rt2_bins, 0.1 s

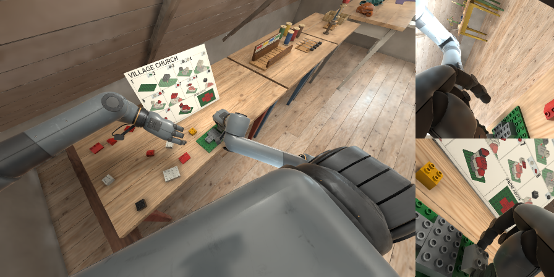R 470 -279 50, 16 -29 -94, 98 14 12, 13, tips 16 24 123, 25 65 125, 6 44 64, -13 42 57. L 435 -53 148, 18 -51 -84, 85 51 -14, 36, tips 17 -11 124, 27 -82 125, 6 -44 75, -13 -40 66. Camera 113 -30 603, 49 -23 -84, -43 -90 0

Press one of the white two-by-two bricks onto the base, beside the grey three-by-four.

0 128 128 126 128 128 128 254 128 128 128 128 128 128 128 128 128 128 128 128 128 128 128 128 128 128 159 128 128 128 128 128 128 128 128 128 128 128 128
